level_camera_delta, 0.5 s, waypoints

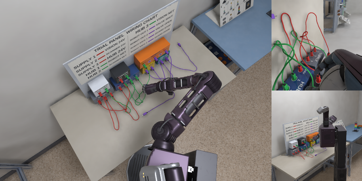R 56 1136 493, -38 69 62, -81 7 -58, 17, tips 13 19 104, 13 60 105, 5 36 62, -8 34 56, -18 33 50. Base. Camera 1322, -1 92 38, 100 1 0

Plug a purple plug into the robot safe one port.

R510548460499436504500t500500500i500500500m500500500r500501499l500501500 B500500500
